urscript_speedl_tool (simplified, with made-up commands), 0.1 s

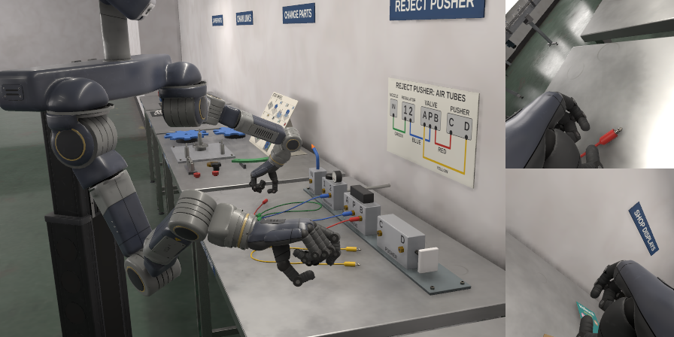R 101 403 838, 57 79 -22, 81 -58 2, 14, tips 17 26 106, 17 67 107, 6 44 75, -10 40 66, -22 39 59. L 17 592 1894, 2 100 0, 92 -1 -39, 11, tips 17 -28 106, 18 -65 108, 7 -43 74, -10 -40 66, -22 -39 60. Base. Camera 631, -1 25 97, 100 4 0

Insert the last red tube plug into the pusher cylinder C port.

right: speedl(in_tool([0.000, 0.000, 0.000, 0.00, 0.00, 0.00]), a=5)
right: rq_move(217)
right: set_thumb([0.000, 0.000, 0.000])
right: set_index([0.000, 0.000, 0.000])
right: set_middle([0.000, 0.000, 0.000])
right: set_ring([0.000, 0.000, 0.000])
right: set_little([0.000, 0.000, 0.000])
left: speedl(in_tool([0.007, -0.009, 0.040, 0.03, -0.04, -0.01]), a=5)
left: rq_move(226)
left: set_thumb([0.000, 0.000, 0.000])
left: set_index([0.000, 0.000, 0.000])
left: set_middle([0.000, 0.000, 0.000])
left: set_ring([0.000, 0.000, 0.000])
left: set_little([0.000, 0.000, 0.000])
set_base([0.000, 0.000, 0.00])
